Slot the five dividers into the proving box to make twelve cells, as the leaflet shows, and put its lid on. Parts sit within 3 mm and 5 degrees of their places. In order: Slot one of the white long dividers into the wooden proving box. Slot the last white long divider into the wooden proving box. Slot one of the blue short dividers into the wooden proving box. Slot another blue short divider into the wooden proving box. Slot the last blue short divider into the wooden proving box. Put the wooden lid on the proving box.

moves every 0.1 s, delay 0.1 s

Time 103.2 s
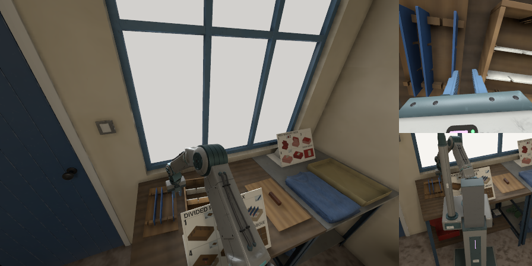C528 R462687388499600500594501535027e507573337

R485506498500510500500
R492505500500506500500
hold
hold
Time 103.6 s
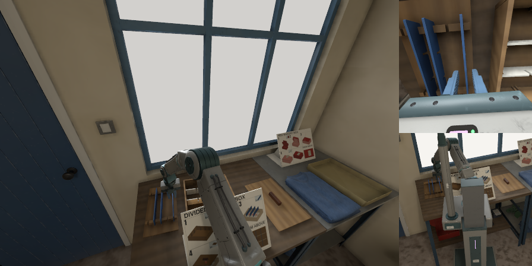C528 R456689387500600501598500522027e502575337

hold
R501506500499500500500
R500514500
R500521500
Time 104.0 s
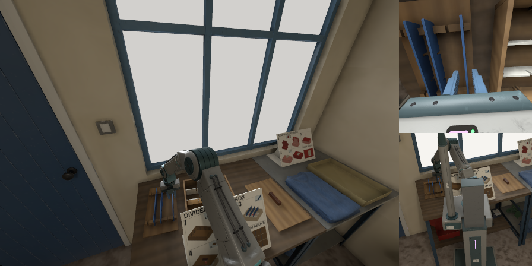C528 R456690387500600500598500522027e502577338

R500523501
R501520500
R501515500
R500508500
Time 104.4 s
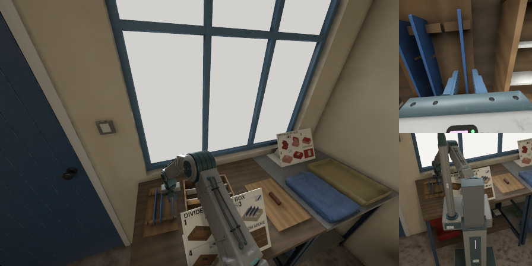C528 R456698387500600500598500522027e501581339

hold
hold
hold
hold
R500500500500500500473
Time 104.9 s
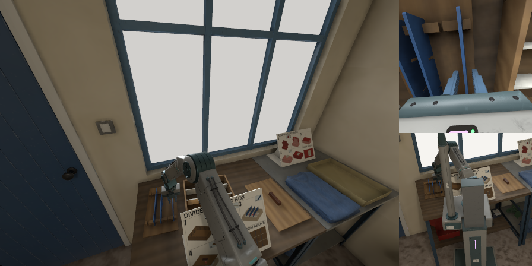C528 R456700387500600500598500522027e500582340

hold
hold
hold
R500497500
R500486500
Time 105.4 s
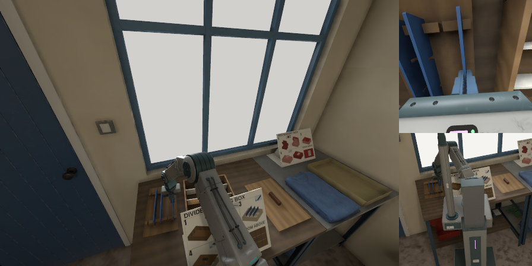C528 R456700387500600500598500522005e500582340

R501472500
R505458501e514475492
R512453502
R529462507499501500500
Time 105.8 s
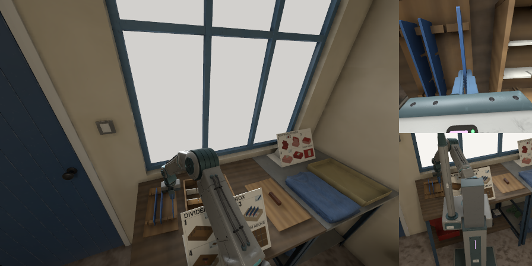C528 R457688388500600500597500522005e503576338

R545478511
R555492514500502500500
R557497515
R557501513500501500500
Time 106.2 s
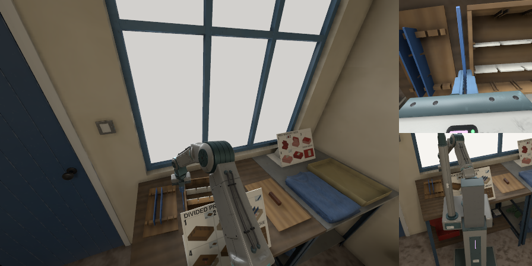C528 R478680393499600500598501520005e517567336

R554504514499501500500
R541509510
R526512507500501499500
R511509502
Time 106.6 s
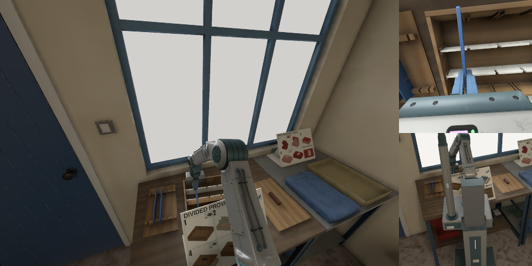C528 R494683397499600499598501519005e526567339

hold
hold
hold
R499500502
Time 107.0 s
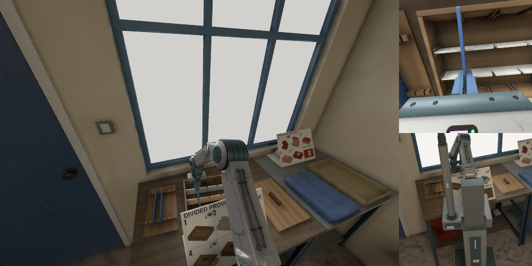C528 R496684398500600500598500519005e526568339

R499501504501500501500
R500503504
R500506502
R500508500
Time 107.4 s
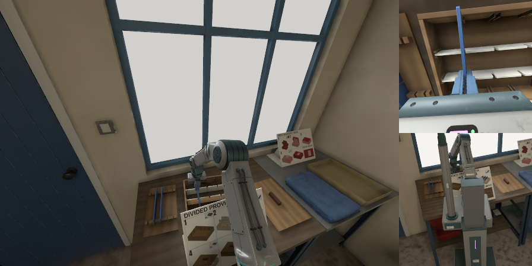C528 R495685399499600500598501519005e526569340

R500510499
R500511500
R500513500
R500516500
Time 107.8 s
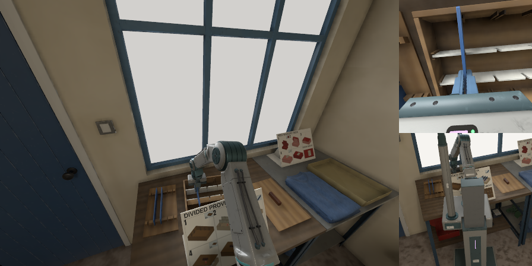C528 R495689399499600500598501519005e526571341

R501519500
R501520500
R500520500
R500516500
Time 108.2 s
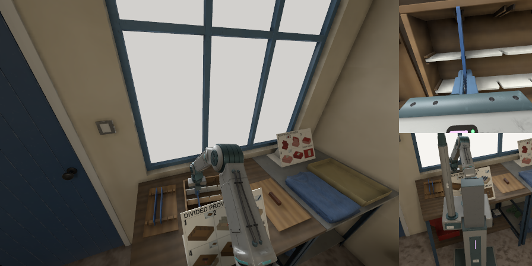C528 R495698399499600500598501519005e525576344

R500512500
R500506500
hold
hold
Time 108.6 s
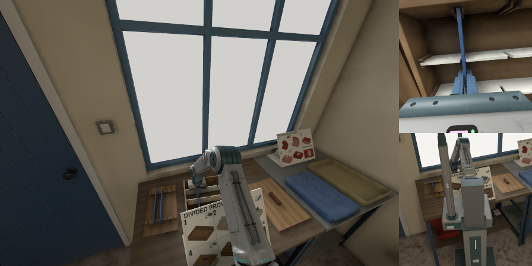C528 R495700399499600500598501519005e524578345

R500501499500500500522
R500500499
R500499500
R500495500
R500484500
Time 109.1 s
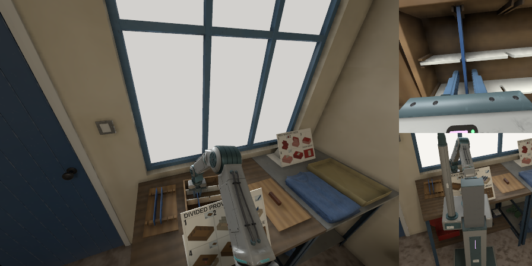C528 R495700399499600500598501519027e524578345

R497473499
R483468496
R467471491500499500500
R453481488e479492491
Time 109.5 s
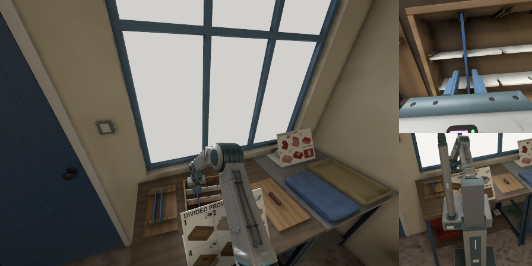C528 R493692398499600500598501519027e524572342

R448491486
R446498486499499500500
R444500486
R444500486500499500500
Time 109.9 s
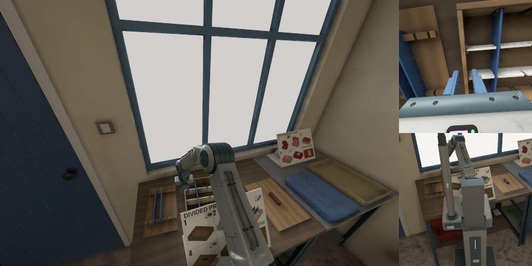C528 R471687392499600500598501520027e511572338

R445500486500499500500
R445501486
R447503486500499500500
R458505489
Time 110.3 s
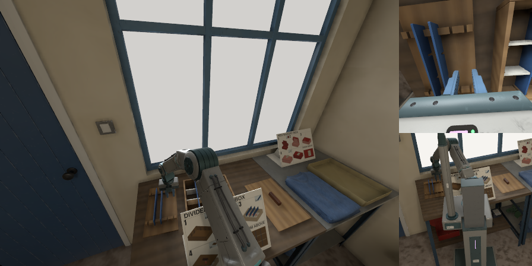C528 R451687387500600500598500521027e501576336

R472507493500499500500
R487506497
hold
hold
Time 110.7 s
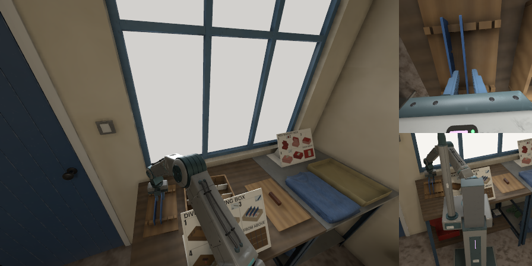C528 R439689383500600499597500522027e492581335

hold
hold
R501507500
R501514500
